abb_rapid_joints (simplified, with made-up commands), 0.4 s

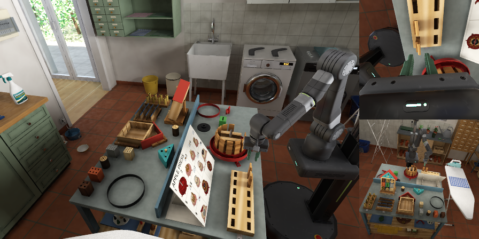R joints -33 30 94 0 56 -49, 468 185 179, 0 0 -100, 99 -14 0, 26. Torso joints 467. Base. Camera 720 960 979, 12 -80 -59, -99 -12 -4
MoveAbsJ [-32.8,30.0,93.8,0.0,56.4,-49.1], v10, fine, tool0;
g_MoveTo 25.7;
Set_torso [466.6];
Set_base [0.0,0.0,0.0];

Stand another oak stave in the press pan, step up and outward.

MoveAbsJ [-33.3,32.3,94.6,0.5,53.2,-48.8], v60, fine, tool0;
